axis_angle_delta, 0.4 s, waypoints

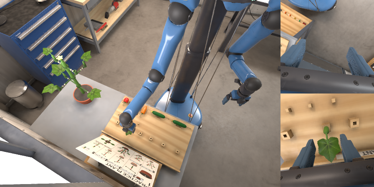R 480 -448 84, -3 1 -100, 34 94 0, 57. L 275 216 225, 0 0 -100, 0 100 0, 94. Base. Camera 787 -318 1158, -49 -7 -87, -11 99 -2

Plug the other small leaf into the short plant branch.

right position: 0.0 0.0 -1.2; rotation: -0.59 0.75 0.30 0.7
left position: 0.0 0.0 0.0; rotation: 0.95 0.25 -0.18 0.4
base: 0.0 0.0 0.0
